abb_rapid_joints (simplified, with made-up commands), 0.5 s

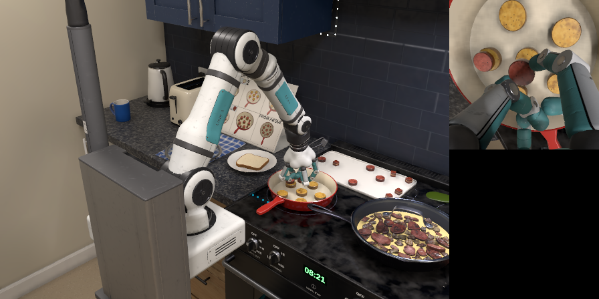R joints -2 26 114 9 24 160, 606 38 73, 27 7 -96, -93 -25 -28, 39, tips 0 28 100, 22 -7 147, 16 22 108, -16 22 108, -22 -6 147. Torso joints 751. Base. Camera -538 -758 872, 62 64 -44, 71 -70 -2
MoveAbsJ [-2.2,26.2,114.3,8.7,24.1,159.6], v10, fine, tool0;
g_MoveTo 39.1;
Set_thumb [0.0,28.2,100.2];
Set_index [21.9,-6.7,146.8];
Set_middle [16.1,22.0,108.1];
Set_ring [-16.0,22.0,108.1];
Set_little [-21.5,-5.6,146.8];
Set_torso [751.0];
Set_base [0.0,0.0,0.0];

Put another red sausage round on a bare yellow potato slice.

MoveAbsJ [-2.1,29.8,114.1,10.1,20.7,158.0], v80, fine, tool0;
g_MoveTo 39.3;
Set_thumb [0.0,28.1,100.3];
Set_index [14.8,-6.1,144.0];
Set_middle [16.0,21.2,109.0];
Set_ring [-15.4,22.2,108.7];
Set_little [-12.9,-4.9,143.3];
